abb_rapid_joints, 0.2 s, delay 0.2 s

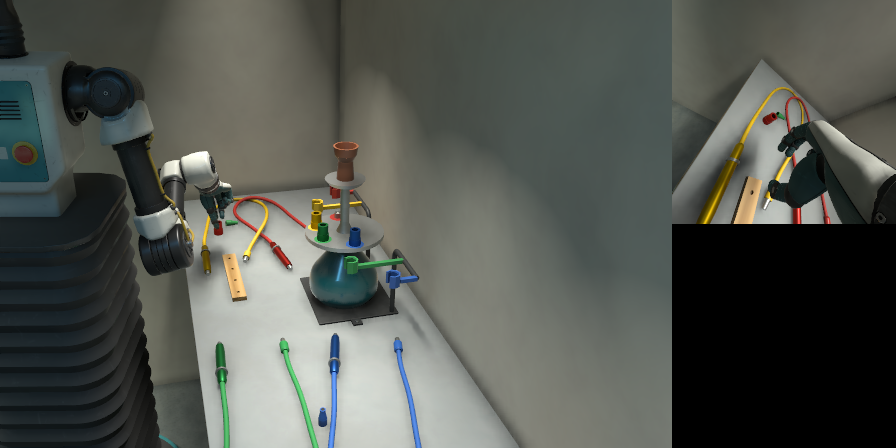R joints -16 15 123 1 -68 4, 358 -310 119, 2 -18 -98, 100 3 1, 43, tips 15 18 124, 24 76 125, 6 76 125, -10 40 66, -22 39 59. Torso joints 432. Base. Camera -1298 -587 922, 90 -3 -44, -2 -100 1
MoveAbsJ [-16.4,14.6,122.6,1.3,-68.4,4.0], vmax, fine, tool0;
g_MoveTo 42.7;
Set_thumb [15.2,17.8,124.0];
Set_index [23.8,75.5,125.1];
Set_middle [6.4,75.5,125.1];
Set_ring [-9.8,40.0,66.1];
Set_little [-21.5,38.9,59.3];
Set_torso [431.7];
Set_base [0.0,0.0,0.0];

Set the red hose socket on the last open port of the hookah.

MoveAbsJ [-10.9,12.9,115.6,9.6,-60.9,-25.0], vmax, fine, tool0;
g_MoveTo 42.5;
Set_thumb [15.2,17.9,123.7];
Set_index [23.7,75.4,125.1];
Set_middle [6.4,75.4,125.1];
Set_ring [-9.8,39.8,66.4];
Set_little [-21.3,38.8,59.3];
Set_base [-0.2,-0.2,0.0];
